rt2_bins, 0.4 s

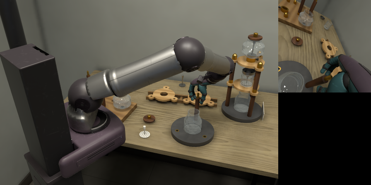R 588 -66 139, 1 -1 -100, 12 99 -1, 31, tips 15 23 124, 24 69 125, 6 69 125, -10 41 59, -22 40 54. Base. Camera -327 -701 848, 56 64 -52, 74 -68 -3

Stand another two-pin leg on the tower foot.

0 128 128 149 128 128 128 172 128 129 128 128 128 128 129 128 128 128 128 130 129 127 129 128 128 128
